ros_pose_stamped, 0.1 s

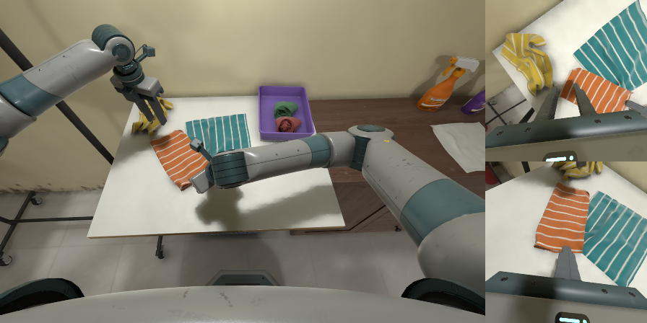R 476 128 849, 43 38 -82, 67 -74 0, 0. L 648 292 925, 9 -3 -100, -34 -94 0, 40. Base. Head 0 56. Camera 127 2 1445, 56 0 -83, 0 -100 0
right_pose: {position: {x: 0.4757, y: 0.1282, z: 0.8489}, orientation: {x: -0.890, y: -0.342, z: -0.282, w: 0.107}}
right_gripper: {position: 0.0000}
left_pose: {position: {x: 0.6476, y: 0.2919, z: 0.9253}, orientation: {x: 0.984, y: -0.174, z: 0.045, w: 0.007}}
left_gripper: {position: 0.0395}
base: {forward: 0.0000, left: 0.0000, turn_left: 0.000}
head: {pan: 0.000, tilt: 0.977}

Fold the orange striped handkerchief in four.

right_pose: {position: {x: 0.4756, y: 0.1281, z: 0.8469}, orientation: {x: -0.890, y: -0.342, z: -0.282, w: 0.107}}
right_gripper: {position: 0.0001}
left_pose: {position: {x: 0.6476, y: 0.2919, z: 0.9253}, orientation: {x: 0.984, y: -0.173, z: 0.045, w: 0.006}}
base: {forward: 0.0000, left: -0.0002, turn_left: 0.000}
head: {pan: 0.003, tilt: 0.975}
